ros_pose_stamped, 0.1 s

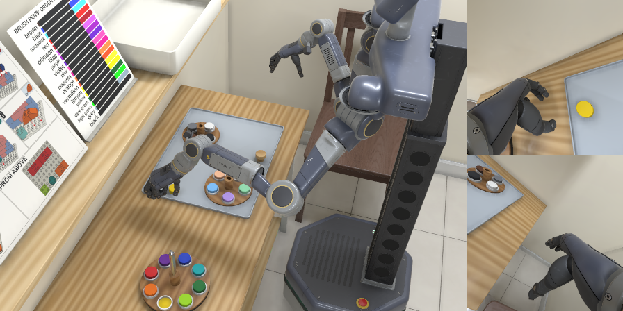R 402 -341 118, 0 0 -100, 100 0 0, 96, tips 15 -12 123, 21 106 124, 4 106 125, -13 107 122, -28 104 102. L 625 355 69, 0 0 -100, -92 -38 -1, 52, tips 14 -13 124, 24 -81 126, 6 -80 126, -10 -40 66, -21 -39 60. Base. Camera 63 1384 1357, 22 -68 -70, -95 -31 0
right_pose: {position: {x: 0.4020, y: -0.3413, z: 0.1180}, orientation: {x: -0.707, y: -0.707, z: 0.000, w: 0.001}}
right_gripper: {position: 0.0960}
right_thumb: {thumb_x: 0.0150, thumb_y: -0.0120, thumb_z: 0.1231}
right_index: {index_x: 0.0211, index_y: 0.1056, index_z: 0.1242}
right_middle: {middle_x: 0.0040, middle_y: 0.1063, middle_z: 0.1253}
right_ring: {ring_x: -0.0125, ring_y: 0.1067, ring_z: 0.1216}
right_little: {little_x: -0.0281, little_y: 0.1044, little_z: 0.1022}
left_pose: {position: {x: 0.6249, y: 0.3551, z: 0.0693}, orientation: {x: -0.832, y: 0.555, z: -0.001, w: 0.003}}
left_gripper: {position: 0.0521}
left_thumb: {thumb_x: 0.0144, thumb_y: -0.0134, thumb_z: 0.1245}
left_index: {index_x: 0.0237, index_y: -0.0805, index_z: 0.1258}
left_middle: {middle_x: 0.0060, middle_y: -0.0803, middle_z: 0.1258}
left_ring: {ring_x: -0.0098, ring_y: -0.0403, ring_z: 0.0663}
left_little: {little_x: -0.0213, little_y: -0.0391, little_z: 0.0596}
base: {forward: 0.0000, left: 0.0000, turn_left: 0.000}

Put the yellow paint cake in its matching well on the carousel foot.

right_pose: {position: {x: 0.4020, y: -0.3412, z: 0.1180}, orientation: {x: -0.707, y: -0.707, z: -0.001, w: 0.001}}
left_pose: {position: {x: 0.6262, y: 0.3072, z: 0.0623}, orientation: {x: -0.831, y: 0.556, z: -0.001, w: 0.001}}
left_gripper: {position: 0.0525}
left_thumb: {thumb_x: 0.0146, thumb_y: -0.0126, thumb_z: 0.1245}
left_index: {index_x: 0.0237, index_y: -0.0810, index_z: 0.1258}
left_middle: {middle_x: 0.0060, middle_y: -0.0804, middle_z: 0.1257}
left_little: {little_x: -0.0213, little_y: -0.0387, little_z: 0.0600}
